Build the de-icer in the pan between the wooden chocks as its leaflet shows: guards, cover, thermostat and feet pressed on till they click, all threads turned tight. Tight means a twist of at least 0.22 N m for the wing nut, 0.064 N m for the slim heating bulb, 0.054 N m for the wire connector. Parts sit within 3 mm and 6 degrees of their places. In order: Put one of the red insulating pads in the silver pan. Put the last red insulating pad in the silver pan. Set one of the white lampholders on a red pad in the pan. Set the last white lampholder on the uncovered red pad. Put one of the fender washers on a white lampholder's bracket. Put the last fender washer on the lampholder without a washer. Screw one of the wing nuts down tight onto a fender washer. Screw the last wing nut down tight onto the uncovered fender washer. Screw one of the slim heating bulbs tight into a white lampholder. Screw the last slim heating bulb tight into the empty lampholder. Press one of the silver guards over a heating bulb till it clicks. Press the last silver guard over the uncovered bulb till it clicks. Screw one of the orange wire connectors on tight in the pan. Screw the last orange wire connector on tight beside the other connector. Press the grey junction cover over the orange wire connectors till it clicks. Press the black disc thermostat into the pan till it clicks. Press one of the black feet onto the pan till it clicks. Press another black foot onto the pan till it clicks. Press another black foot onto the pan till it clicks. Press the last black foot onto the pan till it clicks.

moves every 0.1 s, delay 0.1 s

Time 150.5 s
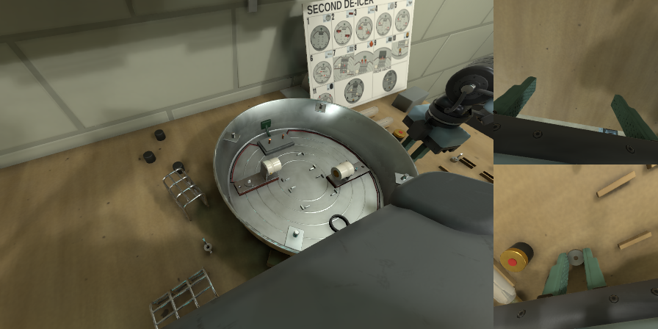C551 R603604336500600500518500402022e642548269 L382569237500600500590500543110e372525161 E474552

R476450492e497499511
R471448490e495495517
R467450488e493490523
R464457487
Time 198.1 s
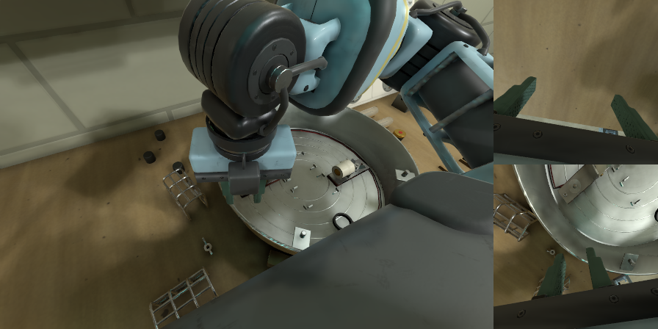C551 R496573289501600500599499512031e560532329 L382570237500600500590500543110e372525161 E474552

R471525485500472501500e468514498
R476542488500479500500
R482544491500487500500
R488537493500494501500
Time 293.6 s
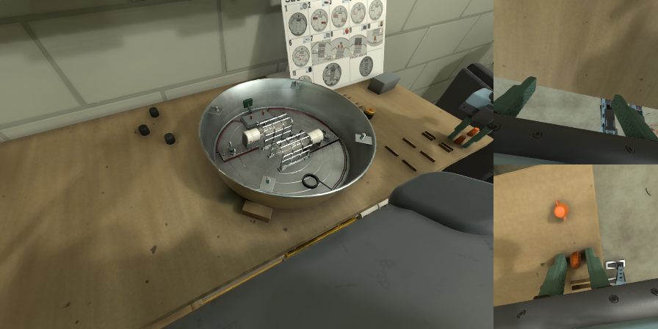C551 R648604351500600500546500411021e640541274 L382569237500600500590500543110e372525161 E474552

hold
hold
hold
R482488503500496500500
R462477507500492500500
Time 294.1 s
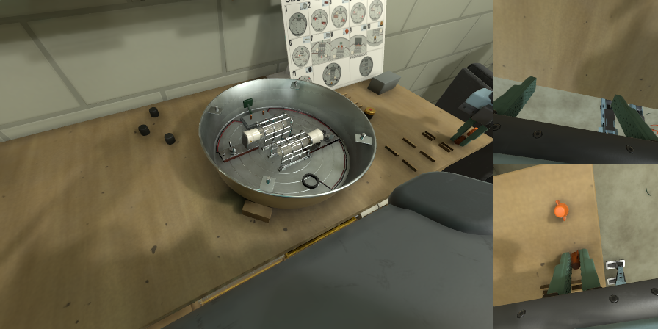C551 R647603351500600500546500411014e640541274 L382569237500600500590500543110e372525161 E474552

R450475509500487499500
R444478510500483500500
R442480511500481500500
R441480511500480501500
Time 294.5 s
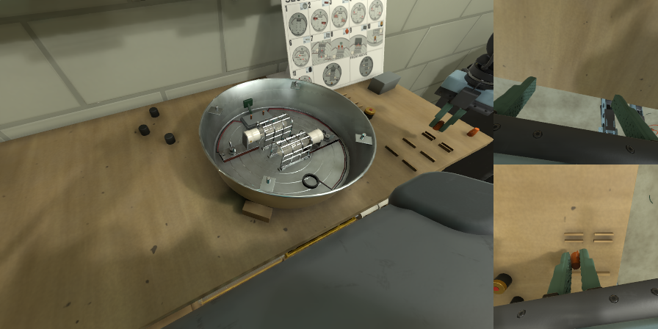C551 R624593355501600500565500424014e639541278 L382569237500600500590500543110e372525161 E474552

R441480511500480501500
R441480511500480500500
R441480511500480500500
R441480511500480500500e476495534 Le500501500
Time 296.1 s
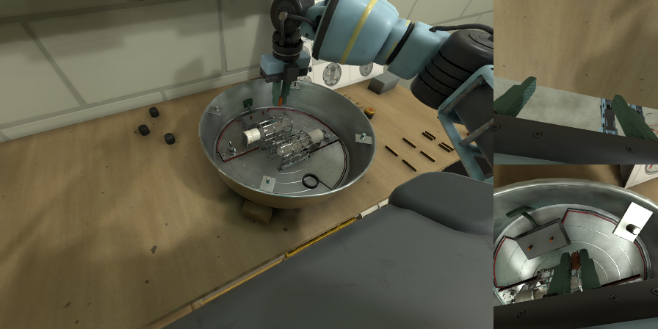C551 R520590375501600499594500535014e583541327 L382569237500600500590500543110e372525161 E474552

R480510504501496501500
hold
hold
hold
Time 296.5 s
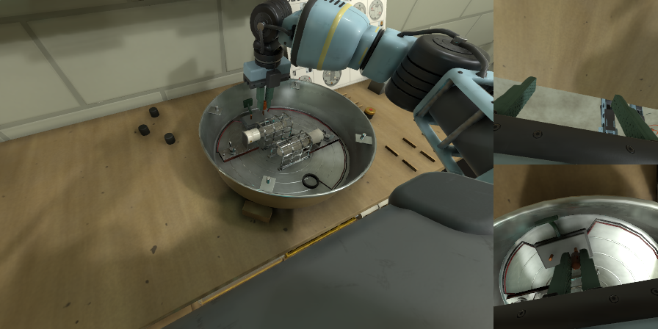C551 R512593377500600500591500541014e573543329 L382569237500600500590500543110e372525161 E474552

R500500500
hold
R500501500
R499504501
R499505501499501499500
R499504501
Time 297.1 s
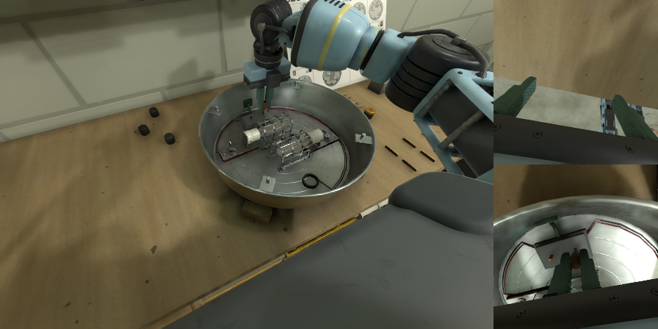C551 R512595377500600500592500540014e572543329 L382569237500600500590500543110e372525161 E474552

R499504500
R500506500
R500506500
R500505500
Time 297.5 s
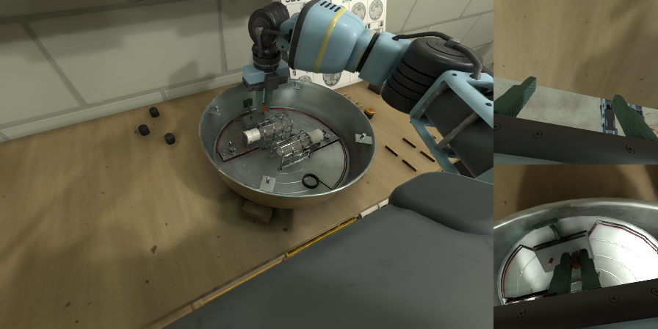C551 R512596377501600499592500540014e572544329 L382569237500600500590500543110e372525161 E474552

R500503500
hold
hold
R500500500501523500500
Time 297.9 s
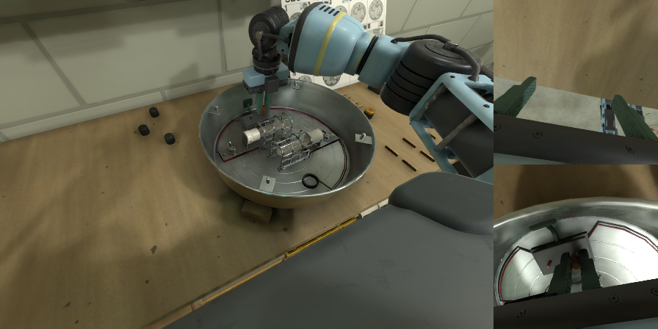C551 R512598377501600499592500540014e572545329 L382569237500600500590500543110e372525161 E474552

R500500500501546500500
R500500500500554500500
R500500500500554500500
R499500500500554500500e499499500
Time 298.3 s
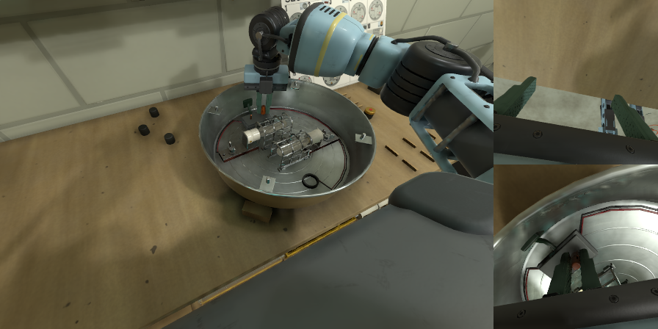C551 R512598377501600500599499485014e572545329 L382569237500600500590500543110e372525161 E474552

R499500500500555500500
R499500500501555500500
R499500501501555501500
R499500501500555501500
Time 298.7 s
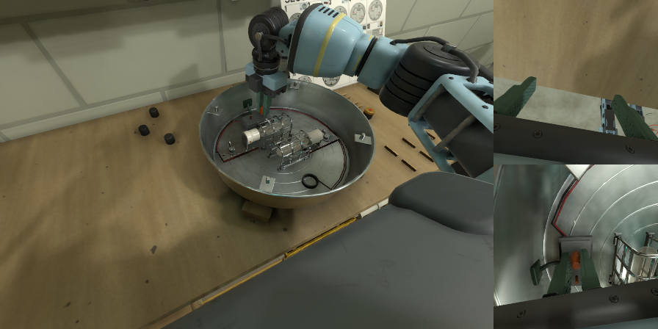C551 R512598377501600500555499417014e572545329 L382569237500600500590500543110e372525161 E474552

R499500501500555500500
R499500501501555500500e500498500
R499500501501555501500
R499500501501555501500
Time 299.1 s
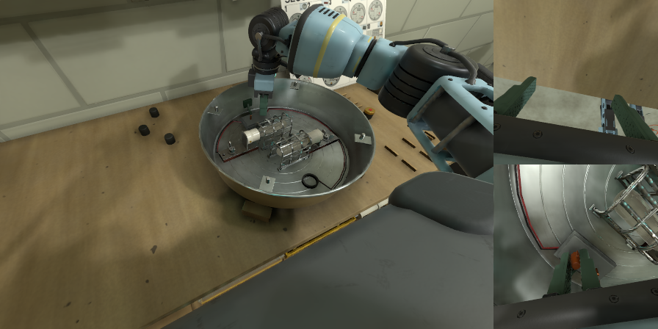C551 R512598377501600499474500403014e572546329 L382569237500600501590500543110e372525161 E474552

R499500501501555500500
R499500502500555500500
R499500502500555501500
R500500502501555501500
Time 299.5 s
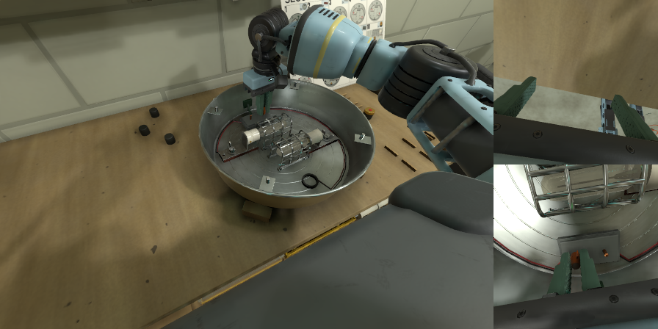C551 R512598377501600499411501455014e572546329 L382569237500600501590500543110e372525161 E474552

R500500502501555500500e501498500
R500500502500555500500
R500500502501555500500
R500500502501555500500
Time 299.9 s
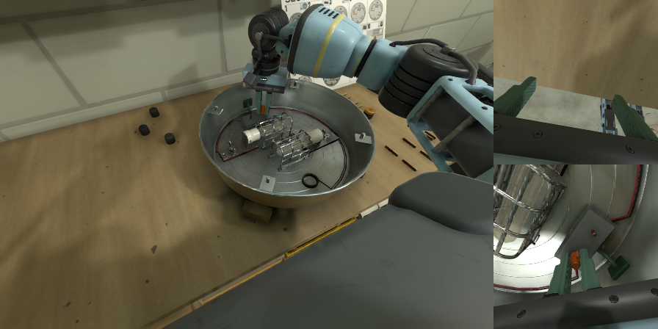C551 R512598377501600499407501536014e572546329 L382569237500600500590500543110e372525161 E474552

R501500501501555501500
R501500501501555501500
R501500501500555500500
R501500501500555500500
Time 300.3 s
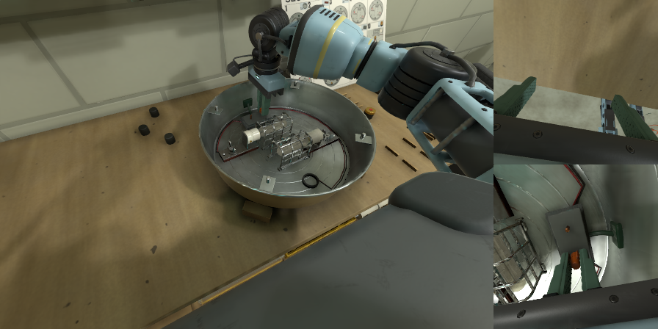C551 R512598377500600500465500594014e572547329 L382569237500600500590500543110e372525161 E474552

R501500501500551500500
R501500501500532500500
hold
hold
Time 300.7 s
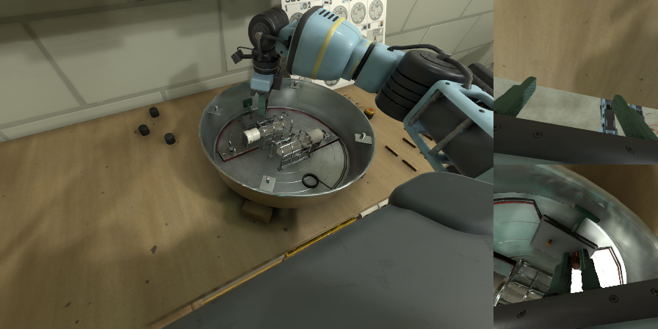C551 R512598377501600499533500594014e572548329 L382569237500600500590500543110e372525161 E474552

hold
R501500500500500500515
hold
hold
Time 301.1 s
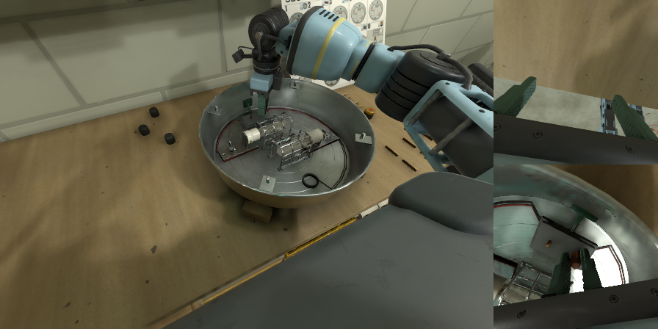C551 R512598377500600499534500594023e572548329 L382569237500600500590500543110e372525161 E474552

R500500500
R500502500500487500500
R500504500500463500500e501497500
R500505500500448500500
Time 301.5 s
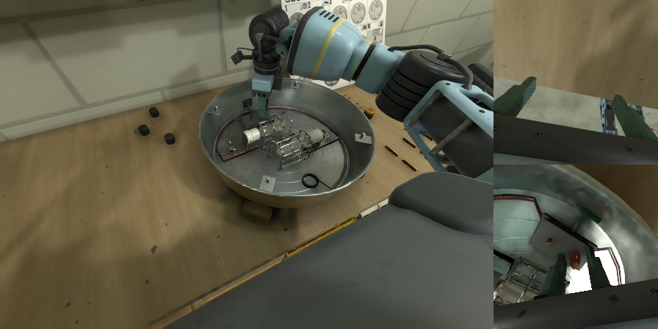C551 R512599377501600499519501598029e572548329 L382569237500600500590500543110e372525161 E474552

R500502500500444500500
R500501500500442500500
R500500500501442500500
R500500500501443500500
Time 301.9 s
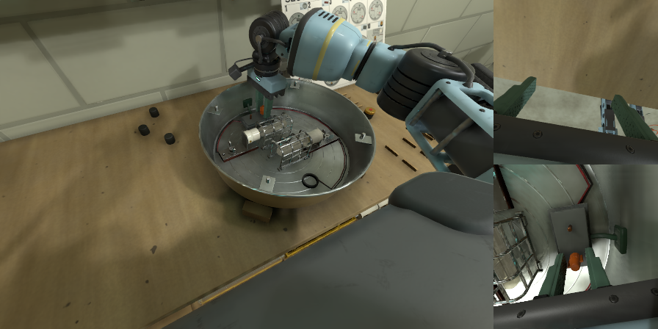C551 R512599377500600499437501578029e572547329 L382569237500600500590500543110e372525161 E474552

R500500500500443499500
R500500500500442499500
R500500500500442500500
R500500500500443500500
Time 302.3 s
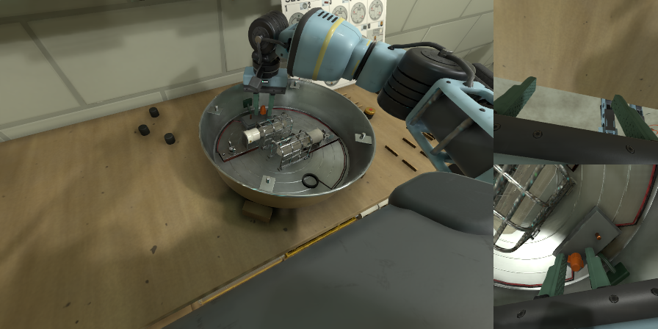C551 R512600377501600500400501501029e572547329 L382569237500600500590500543110e372525161 E474552

R500500500500443500500
R499500500500443500500
R500500500500442500500
R500500500500442500500e501495500
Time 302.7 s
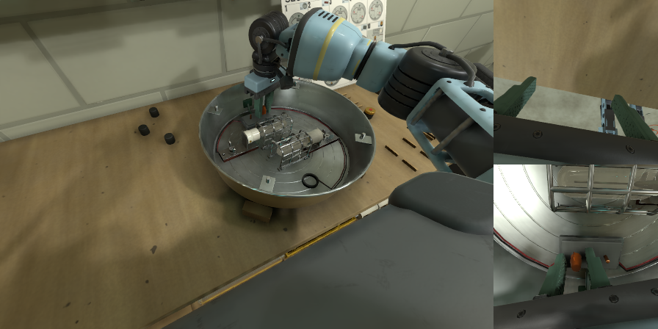C551 R512600377501600500435500424029e572547329 L382569237500600500590500543110e372525161 E474552

R500500500500443500500
R500499500500443500500
R500500500500443499500
R500500500500443499500
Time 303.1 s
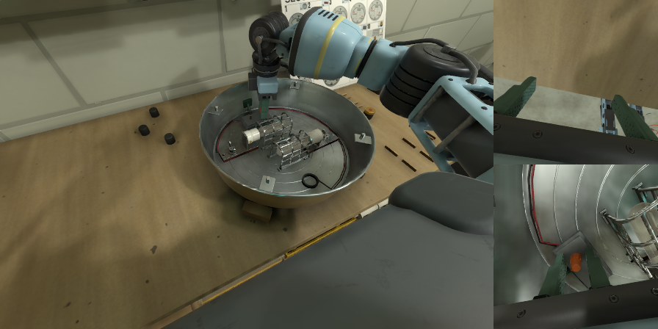C551 R512600377500600500518500402029e572546329 L382569237500600500590500543110e372525161 E474552

R500501500500442500500
R500500500500442500500
R500500500500443500500
R500500500500443499500
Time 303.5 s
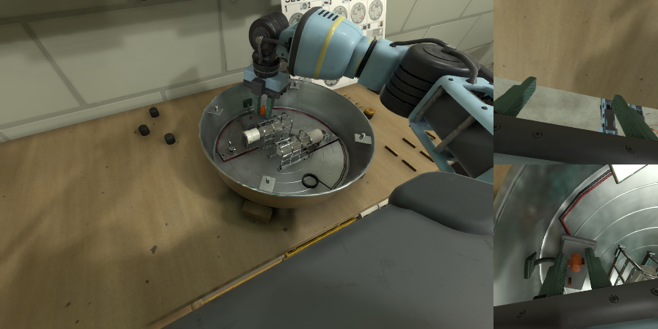C551 R512600377500600500587500451029e572546329 L382569237500600500590500543110e372525161 E474552

R500500500500443499500
R500500500499443500500
R500500500499442500500
R500500500500455500500
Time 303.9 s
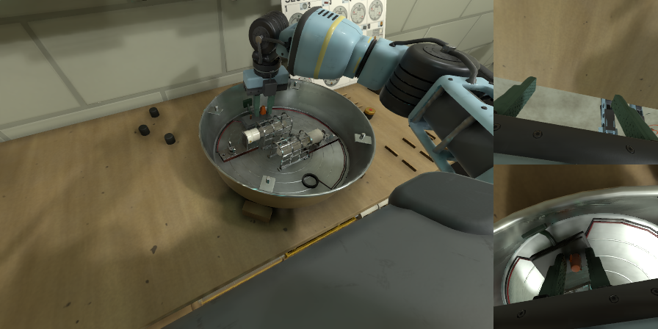C551 R512600377500600499589500546029e572546329 L382569237500600500590500543110e372525161 E474552

R500500500500479500500
R500500500500495500471
hold
hold
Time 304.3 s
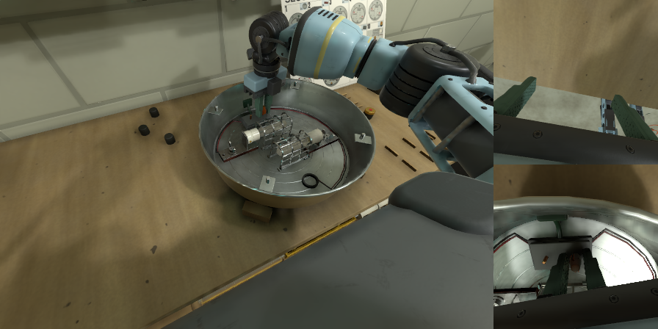C551 R512600377500600499578500562015e572546329 L382569237500600500590500543110e372525161 E474552

hold
R500500500500514500500
R500500500500537500500e500497500
R500500500500552500500
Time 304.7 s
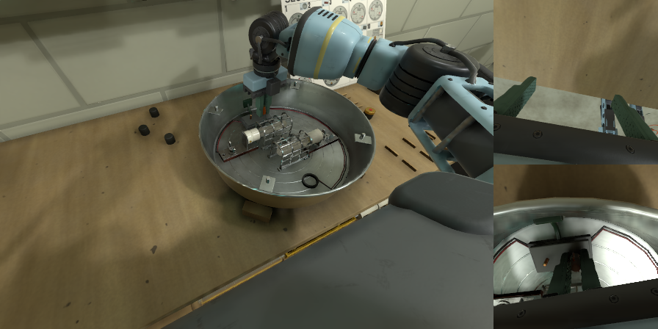C551 R512600377500600500588500548014e572546329 L382569237500600500590500543110e372525161 E474552

R500500500500557500500
R500500500500558500500
R500500500500558500500
R500500500500557500500
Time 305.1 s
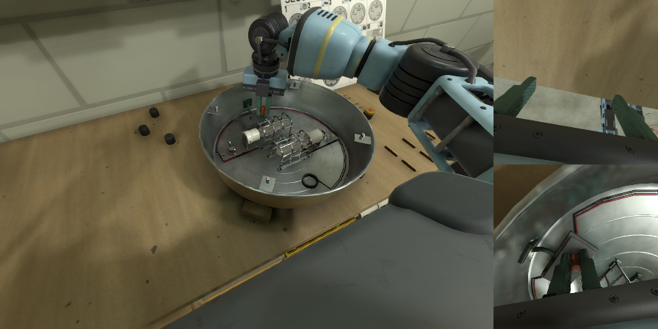C551 R512600377501600499593499464014e572546329 L382569237500600500590500543110e372525161 E474552

R500500500500557500500
R500500500501558500500
R500500500501558500500
R500500500500558501500e502498500
